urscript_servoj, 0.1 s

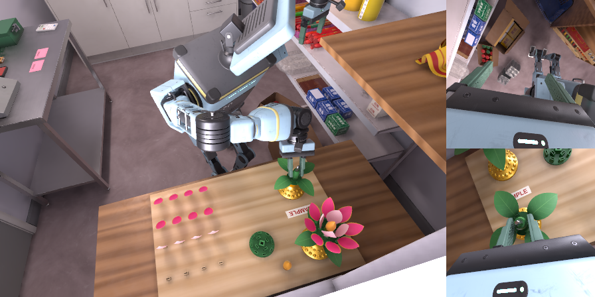R joints 144 12 -112 99 -95 88 122, 543 -77 122, 43 -33 -84, -61 -79 0, 28. L joints 64 129 10 124 148 -107 33, 213 362 341, 0 0 -100, 0 -100 0, 110. Torso joints 394. Base. Camera 737 -523 890, -49 34 -81, 65 76 -7
servoj([2.5213, 0.2011, -1.9596, 1.7354, -1.6563, 1.5284, 2.1237]) # right
rq_move(189) # right
servoj([1.1125, 2.2594, 0.1771, 2.1619, 2.5790, -1.8595, 0.5778]) # left
rq_move(0) # left
set_torso([0.394])
set_base([0.000, 0.000, 0.0000])

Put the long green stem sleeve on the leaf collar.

servoj([2.5203, 0.2037, -1.9606, 1.7386, -1.6587, 1.5276, 2.1251]) # right
rq_move(169) # right
servoj([1.1133, 2.2594, 0.1770, 2.1618, 2.5793, -1.8600, 0.5778]) # left
